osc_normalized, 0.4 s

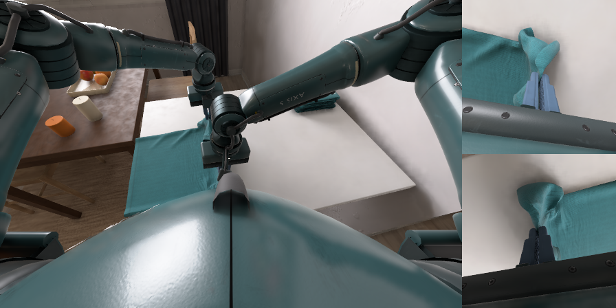R 326 22 878, -2 8 -100, -22 97 8, 3. L 573 84 878, 8 2 -100, 23 -97 0, 5. Base. Head 0 54. Camera 102 0 1285, 58 0 -81, 0 -100 0

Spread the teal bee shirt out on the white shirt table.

[0.026, -0.073, -0.160, 0.000, 0.000, 0.000, 1.00, 0.005, -0.080, -0.154, 0.000, 0.000, 0.000, 0.88, 0.000, 0.000, 0.000, 0.000, 0.000]
